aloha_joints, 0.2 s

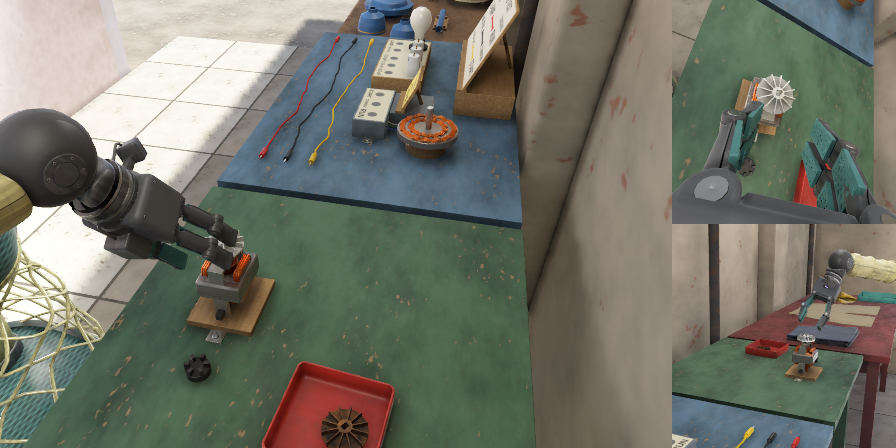R joints 106 46 92 114 105 63 -27, 693 -16 949, 22 53 -82, 96 4 28, 58. Torso joints 407. Camera 1027 -427 1389, -27 73 -63, 94 35 0
[1.842, 0.801, 1.614, 1.989, 1.825, 1.097, -0.477, 0.52, 0.407]

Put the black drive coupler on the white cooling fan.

[1.847, 0.771, 1.602, 1.944, 1.843, 1.259, -0.718, 0.52, 0.408]
